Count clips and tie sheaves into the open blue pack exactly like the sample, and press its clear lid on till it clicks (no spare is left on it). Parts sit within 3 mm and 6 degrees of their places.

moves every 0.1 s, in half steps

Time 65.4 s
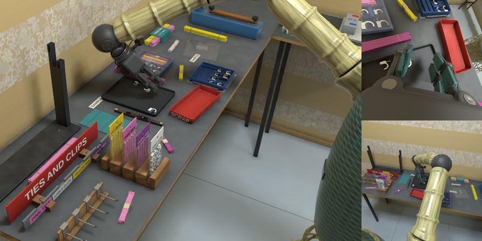C537 R493700565561576522550484415050e568609566

hold
R500502500500500497500
hold
hold
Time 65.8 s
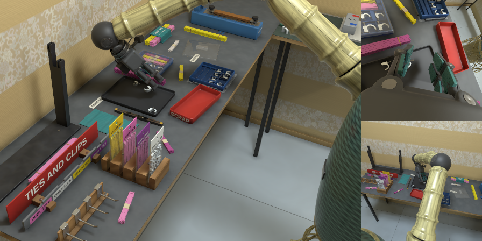C537 R493699566562575522549484415050e567608565

R500500503494494502483
R497504507483486504500
R499504506472476505500
R500504503461468507500
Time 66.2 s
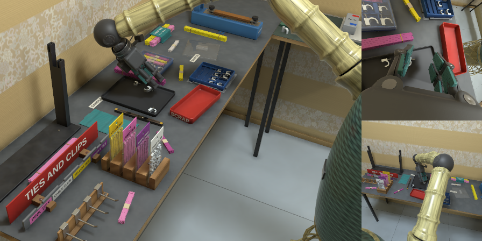C537 R493700567558579519558476423050e570608569

R500502500454460510500
R499502498453456513500e543514568
R499502498454454515500
R499504498455454516500
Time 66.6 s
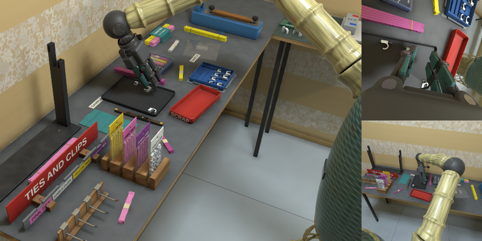C537 R493700567546589508582461457033e578611582

R499502498457452518500
R499502498459450521500
R499502498463450524500e546532563
R499502498464450525500
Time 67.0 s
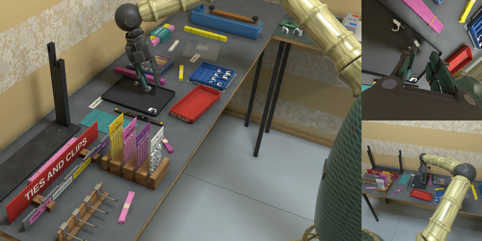C537 R492701566531595494595469503033e588616595

R499502498466450524500
R499502498470454523500
R499502498477460523500
R502502499482468520500
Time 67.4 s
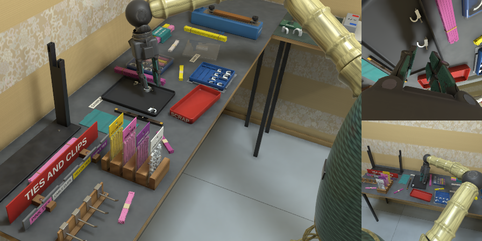C537 R492702566518597482591491540033e596623605

R500500497488480514500
R499500498493488507500
hold
R500498500498498501500
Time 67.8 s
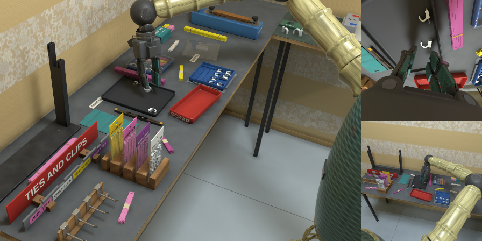C537 R492702566513597478586500550033e599625608

hold
hold
R501492502502494499500
R502486506502484499500e497504500
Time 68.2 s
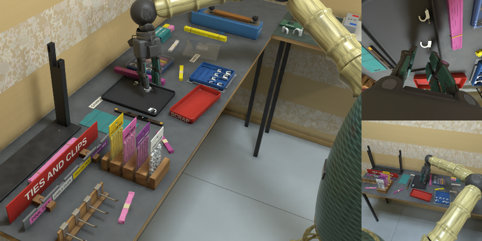C537 R492701566514597478585500552033e599625608

R502492506500474500500
R502508506500470500500
R500512503500474500500
R500508500500482500500
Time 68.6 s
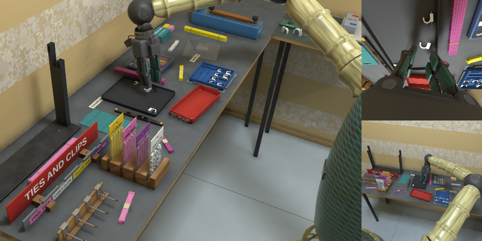C537 R492702568518597481573500568033e597627608

hold
hold
hold
R499512498
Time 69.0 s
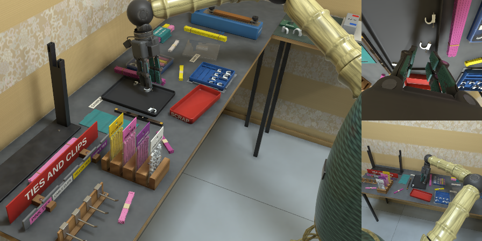C537 R492702568518597482571500571033e597627608

R498526497
R498532497
R500526497
R502516499
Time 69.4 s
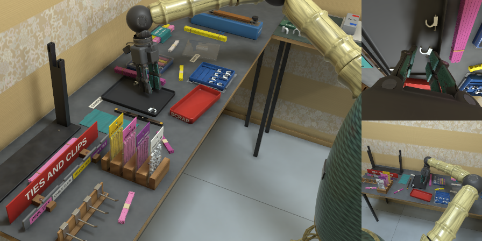C537 R492708567518597482571500570033e596629608

R500508500
R499504498
hold
hold
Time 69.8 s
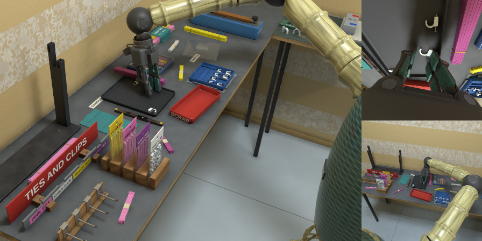C537 R492709567518597482571500570033e595629608

R500498500
R502492499
R502490499
hold
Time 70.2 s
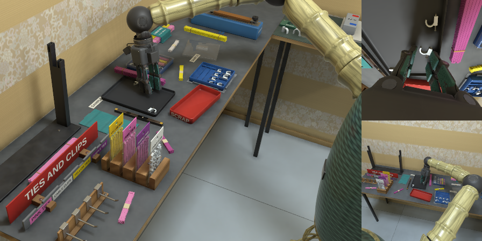C537 R492708567518597482571500570033e596629608

R500496500
R500498500500500500486
hold
hold
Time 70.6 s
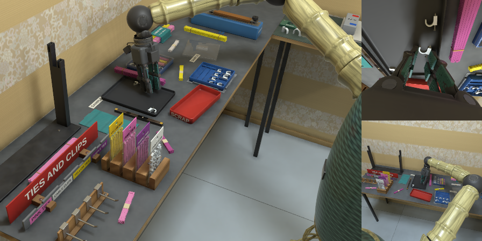C537 R492707568518597482571500570026e596629608

R499500498
hold
hold
R502480499502502499504e504498502
R503460500502508499500
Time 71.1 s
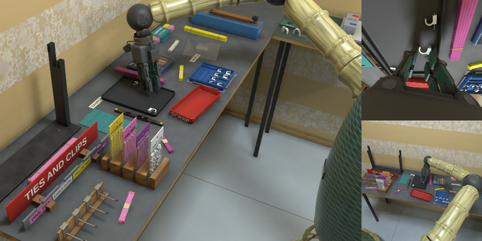C537 R492705568518597482572499569026e596629608

R509450503507528500500
R523452508514548500500
R539460514517560500500
R551472521516566501500e565462520
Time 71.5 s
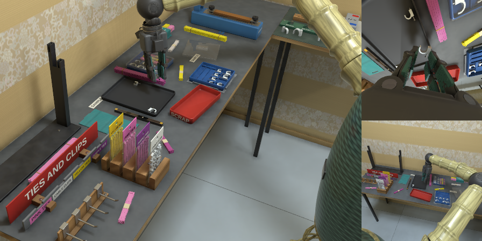C537 R498695570512598486592494538026e604620609

R558484523514566500500e570470524
R560492524513568501500e572472523
R559496522512568504500e573474520
R560498524512568504500e574478519
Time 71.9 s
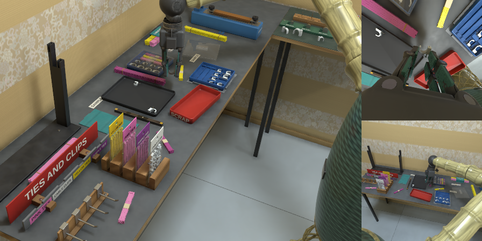C537 R512694575503600491599495487026e620613614

R562498525509570503500e576482518
R560500524508570504500e575484516
R560500524506568505500e576486515
R562498523505568507500e578490514
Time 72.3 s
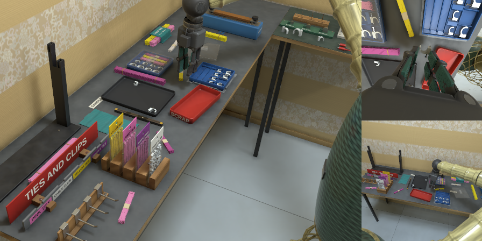C537 R525694580496600497579501439026e637610618

R563498524504570509500e578496514
R560498524504570509500e579500516
R560498524501570509500e578506514
R560500524500568510500e581514514
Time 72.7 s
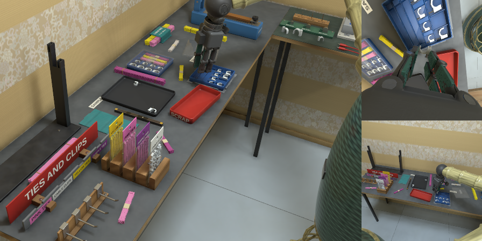C537 R538694586487599502537507407026e655610621

R560502524498568511500e581522514
R560506524496568512500e581528514
R554516521496564512500e574542519
R546524517495560513500e562578530
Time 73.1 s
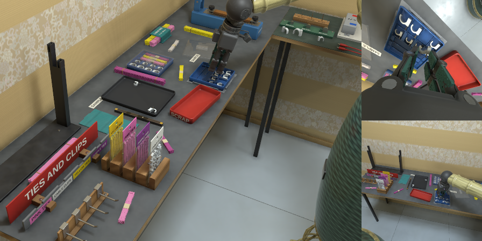C537 R551696590480598507488505401026e673618625

R531530513495552511500e543596533
R517532507496542508500e522574524
R506524501497528507500
R500512497499516506500
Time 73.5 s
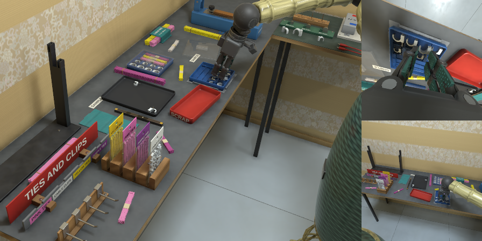C537 R554702592476596511461500408026e679633630

hold
R500502500500502500500
hold
hold
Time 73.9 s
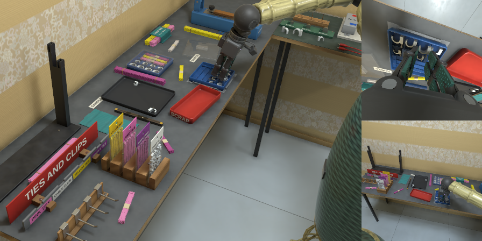C537 R554703592476596511459500409026e680633630

R497506500
R496514501
R497514500
R499508498500500500510
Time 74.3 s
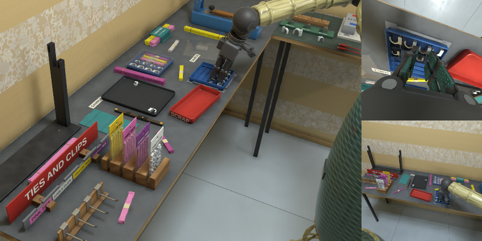C537 R554705592476596511459500409026e679633630

R502504499500500500506
hold
hold
R499498498
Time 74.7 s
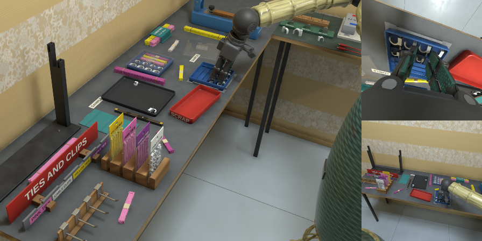C537 R554706592476596511459500409032e679634630

hold
hold
hold
R500478497
R497458492500502500492
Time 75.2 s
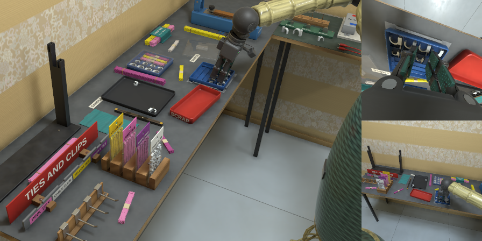C537 R554704592476596511459500409032e679633630

R483446468496508498500
R467450442495514496500e442424477
R453466418494518495500e415412469
R447486403493522493500e395410461
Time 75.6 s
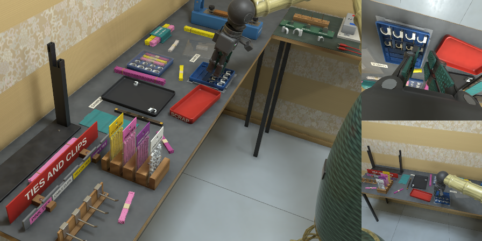C537 R547694581479597510451498413024e667618625

R442496399493522493500e385416454
R442500399492520496500e388428449
R442500399492520496500e391438445
R443500398492522496500e391448442
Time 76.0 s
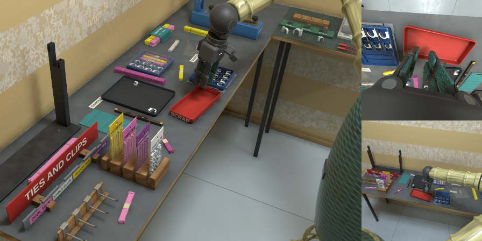C537 R535694559485599508437496422024e642601613

R442500399491522494500e393456438
R443502398493522493500e395464434
R441500398494522495500e398470430
R441500398494520495500e403476431
